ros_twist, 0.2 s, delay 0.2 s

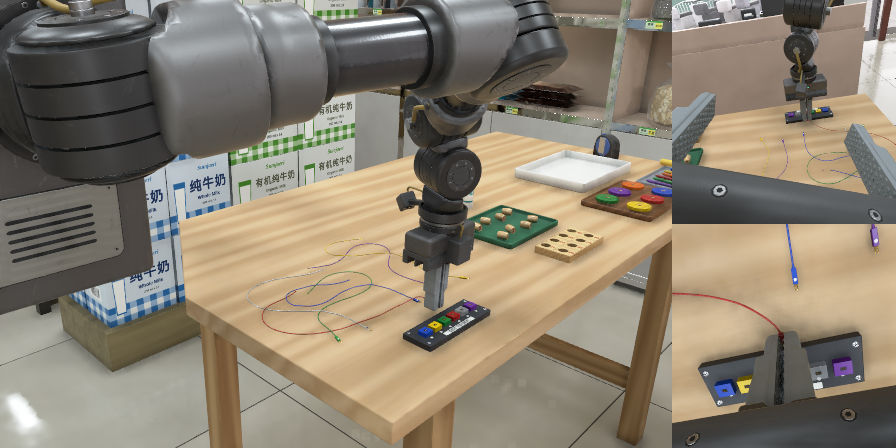R 575 -157 28, 0 3 -100, 100 6 0, 3. L 621 179 279, 0 -99 -16, -94 6 -34, 110. Camera -103 -704 479, 62 70 -36, 75 -66 0

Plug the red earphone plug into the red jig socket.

right_twist: {linear: {x: 0.002, y: -0.028, z: -0.011}, angular: {x: 0.00, y: 0.00, z: 0.00}}
right_gripper: {position: 0.005}
left_twist: {linear: {x: 0.000, y: 0.000, z: 0.000}, angular: {x: 0.00, y: 0.00, z: 0.00}}
left_gripper: {position: 0.110}
